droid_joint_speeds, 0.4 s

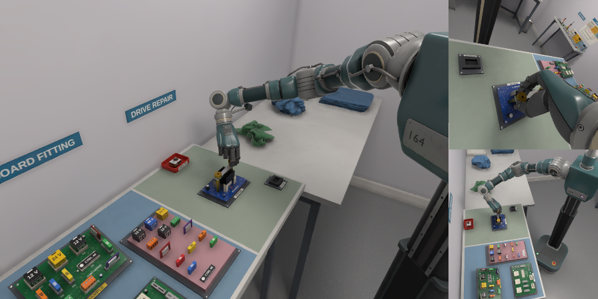R joints -12 64 6 67 101 -92 -119, 307 -515 102, 0 -1 -100, -2 100 -1, 18, tips 15 33 124, 24 65 125, 6 66 125, -10 40 61, -21 40 55. Torso joints 889. Base. Camera 542 304 681, -21 -82 -53, -97 24 1

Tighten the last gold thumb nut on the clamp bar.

[-1.01, -0.41, 1.01, 0.72, -0.14, 1.14, 1.76, 0.97, 0.000, 0.000, 0.000, 0.000, 0.000, 0.000, 0.000, 0.000, 0.000, 0.000, 0.001, -0.008, -0.002, 0.002, -0.006, -0.001, 0.000, 0.000, 0.000]
